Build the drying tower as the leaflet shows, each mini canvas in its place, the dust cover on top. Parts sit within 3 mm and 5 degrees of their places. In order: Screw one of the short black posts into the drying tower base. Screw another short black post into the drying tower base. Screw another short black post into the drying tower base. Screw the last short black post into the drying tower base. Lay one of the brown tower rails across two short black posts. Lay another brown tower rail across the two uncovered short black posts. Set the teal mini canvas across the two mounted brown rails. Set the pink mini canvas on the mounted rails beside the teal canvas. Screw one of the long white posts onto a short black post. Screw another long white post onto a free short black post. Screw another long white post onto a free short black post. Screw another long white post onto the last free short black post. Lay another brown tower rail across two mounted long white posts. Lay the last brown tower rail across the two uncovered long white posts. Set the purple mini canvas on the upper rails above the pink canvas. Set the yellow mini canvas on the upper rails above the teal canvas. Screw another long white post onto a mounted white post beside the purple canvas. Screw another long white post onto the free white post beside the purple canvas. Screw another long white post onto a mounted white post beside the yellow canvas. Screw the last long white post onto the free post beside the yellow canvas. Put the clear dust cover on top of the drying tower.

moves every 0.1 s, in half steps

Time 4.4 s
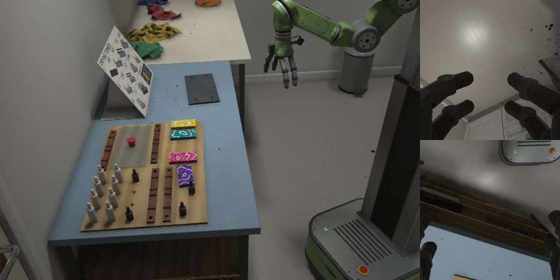C536 R556674583500600500540500408126t518426647i518574647m482574647r482426647e628638583 L678657377517598490552500586037t518527646i518474646m482474646r482526646e666628455

L594488479499426497500
L598490481499426497500e532470456
L602488482497426496500
L605488484498426495500
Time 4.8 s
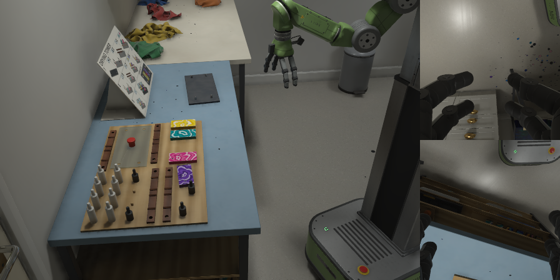C536 R556674583500600500539500408126t518426647i518574647m482574647r482426647e628638583 L698655373522598500501500600037t518527646i518474646m482474646r482526646e672621445

L610488484500426496500e547462447
L585490490499444497500e542468458
L544494497498472499500e520486481
L510496503e504500495
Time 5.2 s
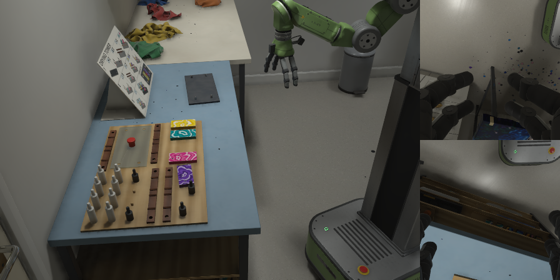C536 R557674583500600500540500408126t518426647i518574647m482574647r482426647e628638583 L713654371522597508468499595037t518527646i518474646m482474646r482526646e680616437

Le498500499
hold
hold
L509500500500496500500
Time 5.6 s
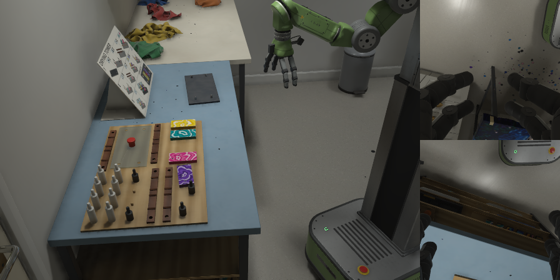C536 R556674583500600500539500408126t518426647i518574647m482574647r482426647e628638583 L712654371522597508469500595037t518527646i518474646m482474646r482526646e680616437

L553494496501472498500
L601488493501444498500
L623486493501436498500
L621486494501442498500
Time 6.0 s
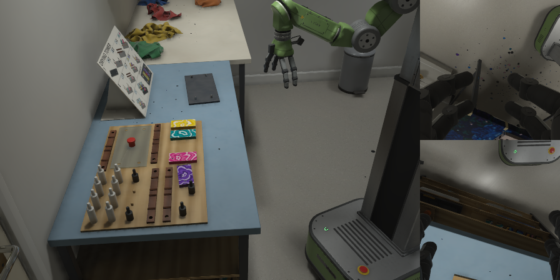C536 R556674583500600500540500408126t518426647i518574647m482574647r482426647e628638583 L731653369519597517437499578037t518527646i518474646m482474646r482526646e689610430

L598488500499456497500
L570490502499470497500
L533494505
L510494503498496499500
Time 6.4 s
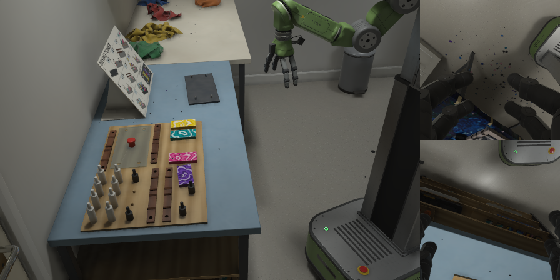C536 R557674583500600500540500408126t518426647i518574647m482574647r482426647e628638583 L744651369516597520424499565037t518527646i518474646m482474646r482526646e699603424

L498498504498500499500
hold
hold
hold
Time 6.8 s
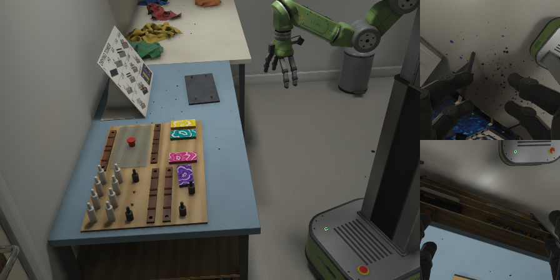C536 R556674583500600500539500408126t518426647i518574647m482574647r482426647e628638583 L743651369517597520424500565037t518527646i518474646m482474646r482526646e699603425

B501500496
B503501490
B506502482
B509503475
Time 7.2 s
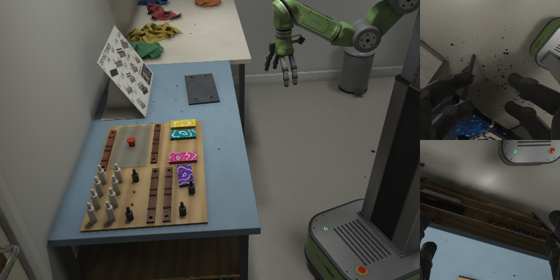C536 R557674586500600500536500407126t518426647i518574647m482574647r482426647e628638583 L737651365517597519426500568037t518527646i518474646m482474646r482526646e695603423

B512504468
B515505461
B517505454
B519505447
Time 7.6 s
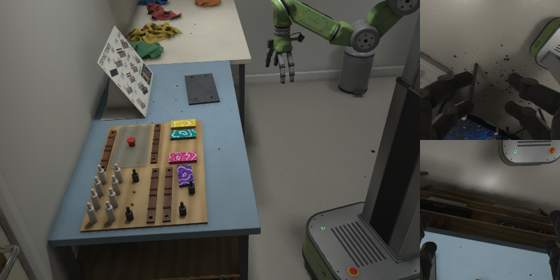C536 R557674592500600500527500404126t518426647i518574647m482574647r482426647e628638583 L714651355519597517433500575037t518527646i518474646m482474646r482526646e677603417

B520506442
B522507436
B524507431
B527507426
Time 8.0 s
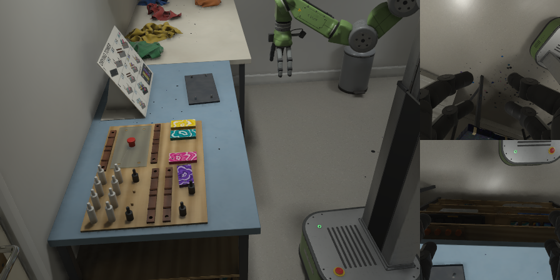C536 R560674605500600500509500400126t518426647i518574647m482574647r482426647e628638583 L672651344522597514448500585037t518527646i518474646m482474646r482526646e647603411

B528507423
B529508419
B530508416
B531508414
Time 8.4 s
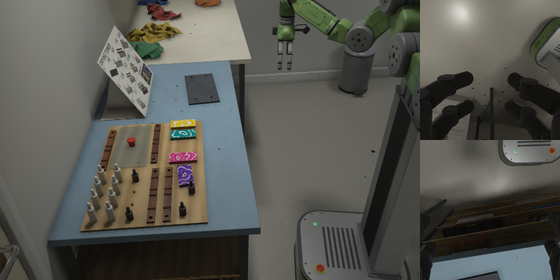C536 R567674622500600500483500401126t518426647i518574647m482574647r482426647e627638583 L608651341525597508472500596037t518527646i518474646m482474646r482526646e606603411

B532508413
B532508411
B532508410
B532508411
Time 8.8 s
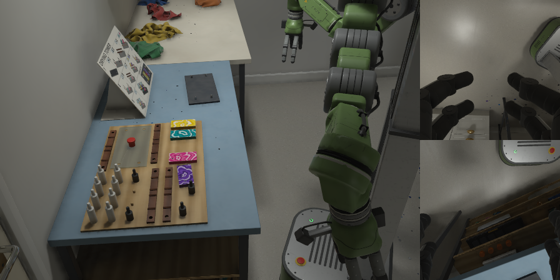C536 R577674635500600500462500408126t518426647i518574647m482574647r482426647e627638583 L554651352526597502494500600037t518527646i518474646m482474646r482526646e563603423

B531508413
B531508414
B530508417
B529508419
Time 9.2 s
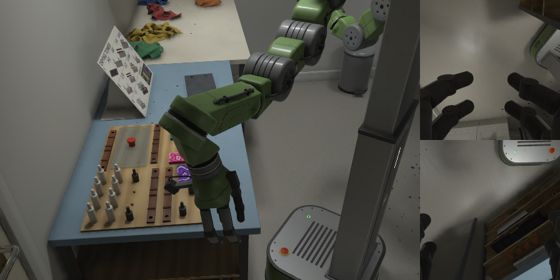C536 R593674647500600500438500422126t518426647i518574647m482574647r482426647e627638584 L493651381525597495521500598037t518527646i518474646m482474646r482526646e525603444

B527507423
B526507426
B525507431
B523507437
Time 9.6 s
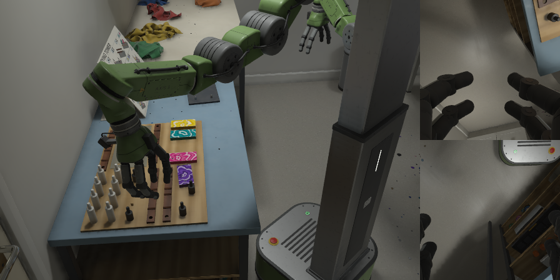C536 R607674653500600500423500436126t518426647i518574647m482574647r482426647e627638584 L454651414524597490541500591037t518527646i518474646m482474646r482526646e498603469

B520506443
B518505448
B516504454
B514504461
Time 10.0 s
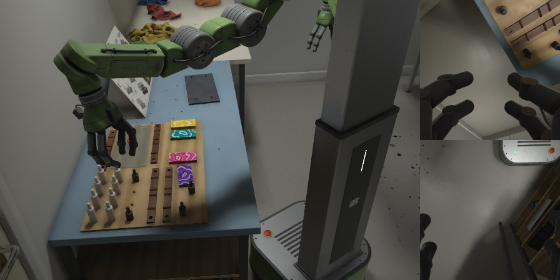C536 R617674656500600500415500448126t518426647i518574647m482574647r482426647e627638585 L431651441522597486554500584037t518527646i518474646m482474646r482526646e482603490

B511504468
B509503475
B506502483
B504501491
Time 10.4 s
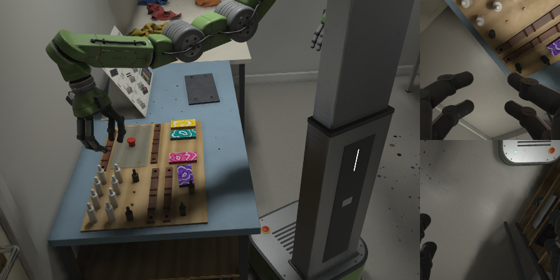C536 R621674657500600500411500454126t518426647i518574647m482574647r482426647e627638585 L422651454521597485559500581037t518527646i518474646m482474646r482526646e475603502

hold
hold
hold
hold
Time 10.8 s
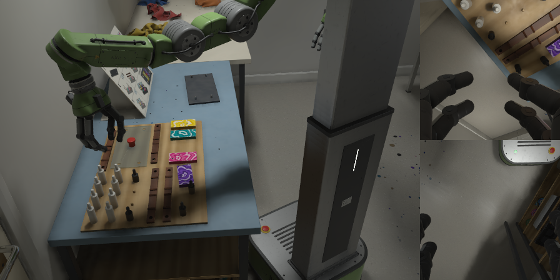C536 R622674656500600500411500454126t518426647i518574647m482574647r482426647e627638585 L422651454521597485559500580037t518527646i518474646m482474646r482526646e474603503

hold
hold
R502502501 L502500501
R502510501e500510500 L504508502e500510500
R502522501e500522500 L504520500e500522500
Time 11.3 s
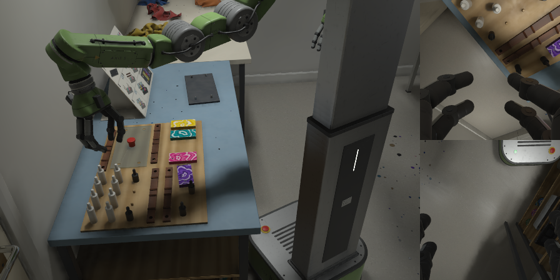C536 R622675656500600500411500454126t518426647i518574647m482574647r482426647e627639585 L422652454521597485559500580037t518527646i518474646m482474646r482526646e474604503

R503534499e500534500 L504532500e498534499
R503544499e501542498 L502540501e498540499
R502554501e501550498 L502552501e500548500
R502556501e500554500 L502554501e500552500
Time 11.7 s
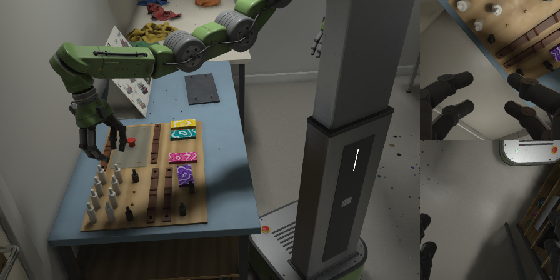C536 R622684656500600500411500454126t518426647i518574647m482574647r482426647e627647585 L422661454521597485559500580037t518527646i518474646m482474646r482526646e475612503

R502554501e500552500 L502552501e500552500
R502548501e500548500 L502544501e498546499
R503544499e500544500 L504542502e500544500
R503544499e501544498 L504542500e500544500
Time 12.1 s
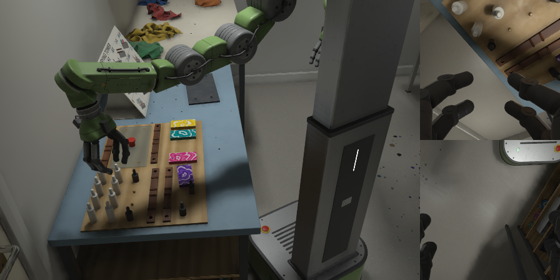C536 R622693657500600500411500454126t518426647i518574647m482574647r482426647e627658585 L422670454521597485559500581037t518527646i518474646m482474646r482526646e475622503

R503546499e501544498 L503542499e498544499
R502546501e500544500 L503542499e498544499
R502542501e500544500 L502542501e500544500
R502542501e500544500 L504542502e500544500
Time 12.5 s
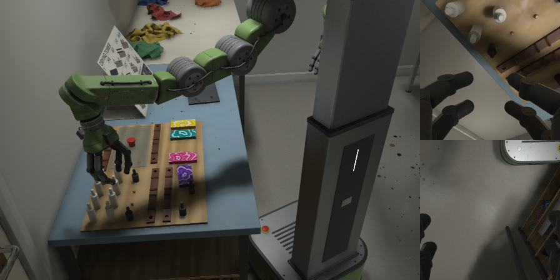C536 R622703656500600500411500454126t518426647i518574647m482574647r482426647e627667585 L422680454521597485559500581037t518527646i518474646m482474646r482526646e475632503

R502544501e500544500 L504542502e500544500
R502544501e500544500 L502542501e498542499
R502544501e500544500 L502542501e498542499
R502542501e500542500 L502540501e498542499
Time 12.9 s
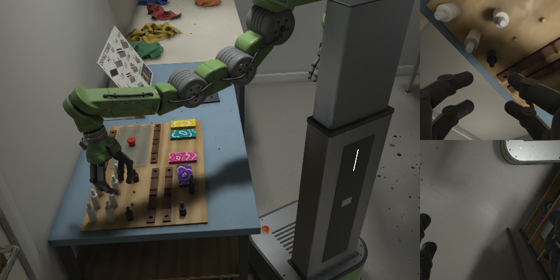C536 R622712657500600500411500454126t518426647i518574647m482574647r482426647e627676585 L422689454521597485559500581037t518527646i518474646m482474646r482526646e475641503

R503540499e501540498 L503538499e500542500
R503532499e500534500 L503530499e498536499
R502522501e501526503 L504518500e499526497
Re500510500 L504506502
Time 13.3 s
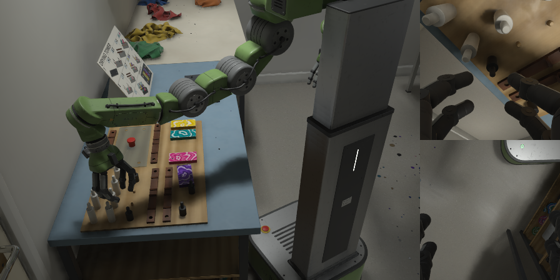C536 R622719656500600500411500454126t518426647i518574647m482574647r482426647e627683585 L422696454521597485559500580037t518527646i518474646m482474646r482526646e474648502

R502502501e500502500 Le498502499
hold
hold
hold
L511514496
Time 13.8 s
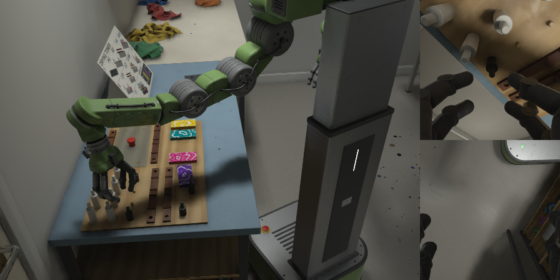C536 R622719656500600500411500454126t518426647i518574647m482574647r482426647e627683585 L422696454521597485559500581037t518527646i518474646m482474646r482526646e474648503

L521528493
L528546489
L526554488
L521562488
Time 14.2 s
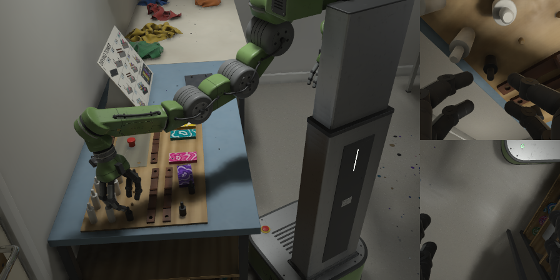C536 R622719656500600500411500454126t518426647i518574647m482574647r482426647e627683585 L426705452521597485559500581037t518527646i518474646m482474646r482526646e478655502

L519562489
L513552491
L512540494
L506522496
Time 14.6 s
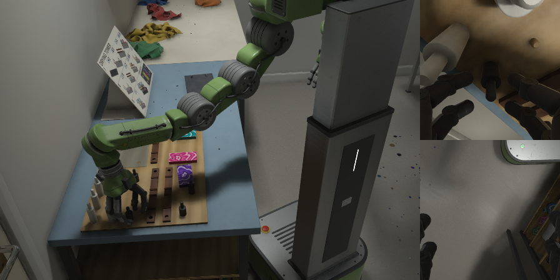C536 R622719656500600500411500454126t518426647i518574647m482574647r482426647e627683585 L429716450521597485559499581037t518527646i518474646m482474646r482526646e480660502

L504508500
hold
hold
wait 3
L504496502
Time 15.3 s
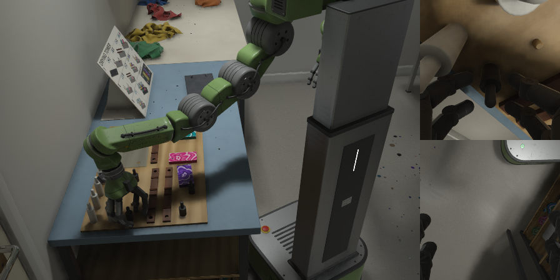C536 R622719656500600500411500454126t518426647i518574647m482574647r482426647e627683585 L429717450521597485559500580037t518527646i518474646m482474646r482526646e480661502

hold
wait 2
Lt500496500i500504500m500504500r500495500
Lt500490500i500510500m500510500r500489500
Lt500489500i500511500m500511500r500489500
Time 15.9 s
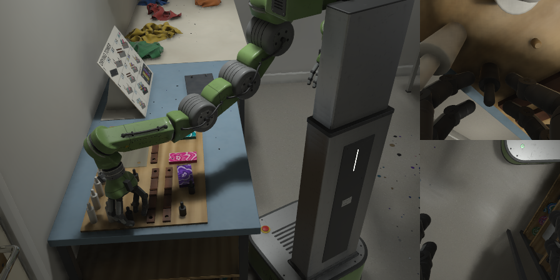C536 R622719656500600500411500454126t518426647i518574647m482574647r482426647e627683585 L429717450521597485559500580029t518522646i518477646m482477646r482521647e481661502

Lt500498500i500501500m500501500r500499500
Lt500496499i500506498m500506498r500493498
Lt500492497i500512496m500511496r500488495
Lt500488496i500517494m500516494r500483493
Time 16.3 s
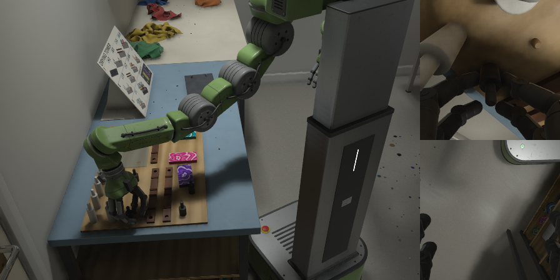C536 R622719656500600500411500454126t518426647i518574647m482574647r482426647e627683585 L429717450521597485559500580018t518517646i518483646m482484645r482514646e481661502

Lm500512496r500488495
Lt500489496i500515495
Lr500495499
hold
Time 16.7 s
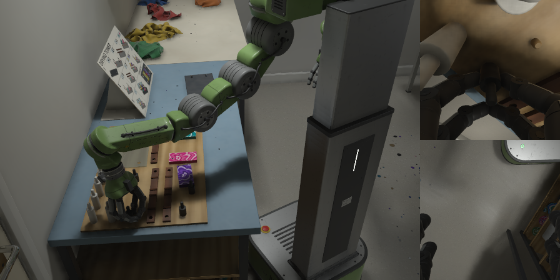C536 R622719656500600500411500454126t518426647i518574647m482574647r482426647e627683585 L429717450521597485559500580016t518516646i518484646m482493643r482505642e481661502

hold
L502480501
L504460506500502500500
L508450526500508500500
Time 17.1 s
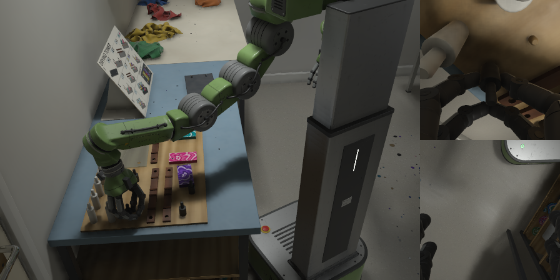C536 R622719656500600500411500454126t518426647i518574647m482574647r482426647e627683585 L429714450521597485559500580016t518516646i518484646m482493643r482505643e481660502

L515458552500514500500
L522472588500522500500
L528486618501530498500
L528496636501540498500
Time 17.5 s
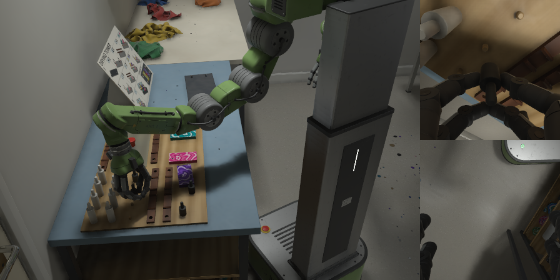C536 R622719656500600500411500454126t518426647i518574647m482574647r482426647e627683585 L433707466517597481571501570016t518516646i518484646m482493643r482505643e488667513

L527500637501544498500
L523502637501548498500
L521502637501552498500
L517504635502554496500
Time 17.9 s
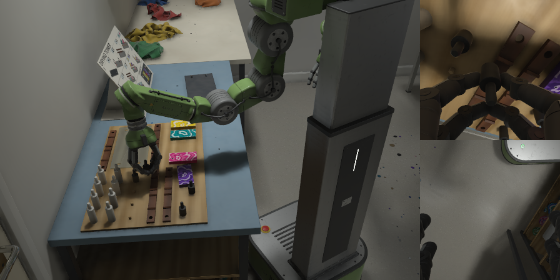C536 R622719657500600500411500454126t518426647i518574647m482574647r482426647e627683585 L437707491511597476588501547016t518516646i518484646m482493643r482505643e501673530

L516504634502556496500
L513504630501558498500
L513502626501558498500
L513502621501558498500
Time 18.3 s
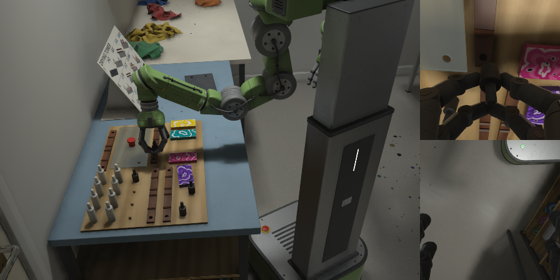C536 R622719657500600500411500454126t518426647i518574647m482574647r482426647e627683585 L440708521501596473600500504016t518516646i518484646m482493643r482505643e511676540

L510502618503556499500
L509504615503556499500
L508504613501558498500
L508504613501558498500
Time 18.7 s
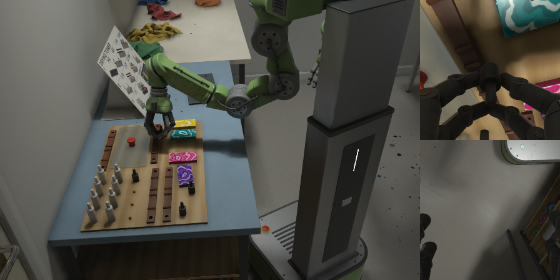C536 R622719657500600500411500454126t518426647i518574647m482574647r482426647e627683585 L441708545491596475593500464016t518516646i518484646m482493643r482505643e516678546

L505500609503558499500
L505500609503558499500
L506502607503556499500
L507502605502556501500
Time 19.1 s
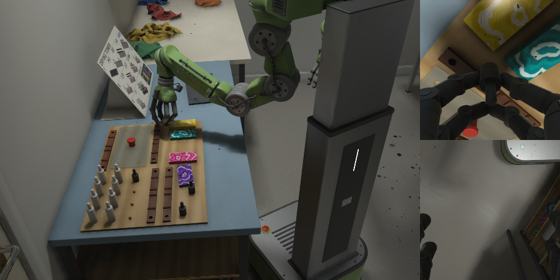C536 R622719657500600500411500454126t518426647i518574647m482574647r482426647e627683585 L442709568482597481571499430016t518516646i518484646m482493643r482505643e517679551

L507500605502556501500
L509500606500558500500
L509500606501558498500
L509500606503556499500
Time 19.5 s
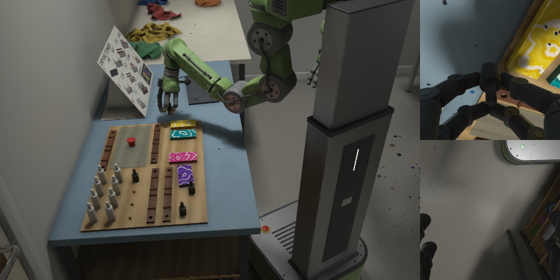C536 R622719657500600500411500454126t518426647i518574647m482574647r482426647e627683585 L443709587477596488542499409016t518516646i518484646m482493643r482505643e516680557

L508500608502556501500
L509500611502556501500
L513500613502558501500
L515500616503558499500
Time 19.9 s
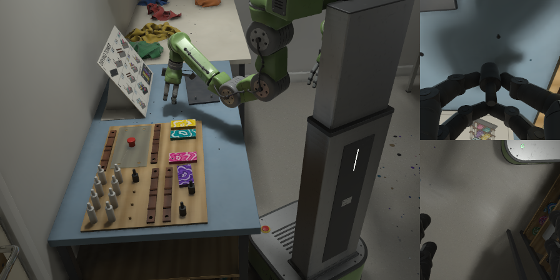C536 R622719657500600500411500454126t518426647i518574647m482574647r482426647e627683585 L445709614474597499498499400016t518516646i518484646m482493643r482505643e513679566

L516500619503556499500
L519500622503556499500
L523500624502556501500
L525500628502556501500
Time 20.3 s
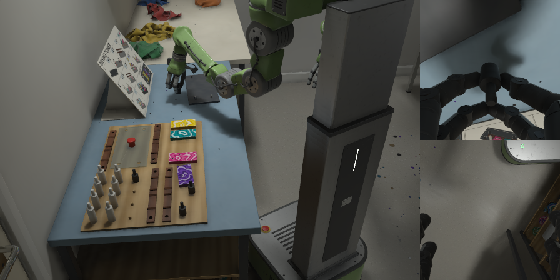C536 R622719657500600500411500454126t518426647i518574647m482574647r482426647e627683585 L449710640477597509459499409016t518516646i518484646m482493643r482505643e509675577

L527500628503554499500
L531500630503550499500
L534498627504546502500
L539498623504540502500
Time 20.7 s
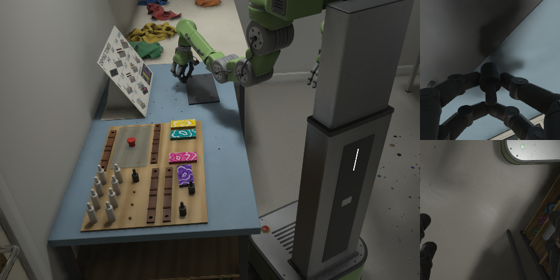C536 R622719657500600500411500454126t518426647i518574647m482574647r482426647e627683585 L455711667482597517429499429016t518516646i518484646m482493643r482505643e507667592

L539498612503534499500
L532498586503524499500
L522498560503516499500
L511500528
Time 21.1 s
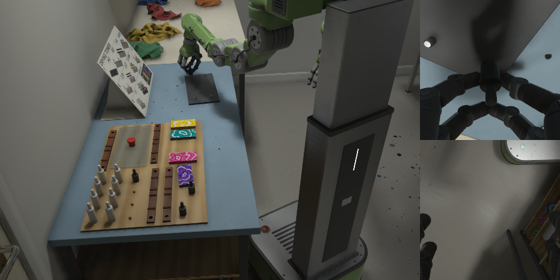C536 R622720657500600500411500454126t518426647i518574647m482574647r482426647e627683585 L463711686486597520417499444016t518516646i518484646m482493643r482505643e506656605

L503496508502502501500
hold
L500498496502500501500
L500500496
